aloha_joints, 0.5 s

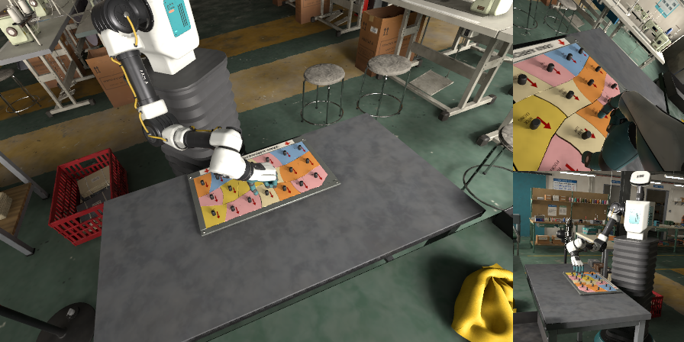R joints 14 15 91 48 -83 -57, 471 -223 58, 3 4 -100, 51 86 4, 39, tips 15 10 124, 15 85 125, 7 43 73, -10 41 63, -21 39 57. Torso joints 445. Base. Camera 808 -686 737, -43 55 -72, 86 50 -13
[0.244, 0.260, 1.581, 0.841, -1.444, -0.997, 0.41, 0.015, 0.010, 0.124, 0.015, 0.085, 0.125, 0.007, 0.043, 0.073, -0.010, 0.041, 0.063, -0.021, 0.039, 0.057, 0.445, 0.000, 0.000, 0.000]

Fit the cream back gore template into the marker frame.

[0.257, 0.485, 1.640, 1.043, -1.498, -0.933, 0.41, 0.015, 0.010, 0.124, 0.015, 0.085, 0.125, 0.007, 0.044, 0.074, -0.010, 0.040, 0.066, -0.021, 0.039, 0.060, 0.445, 0.000, 0.000, 0.000]
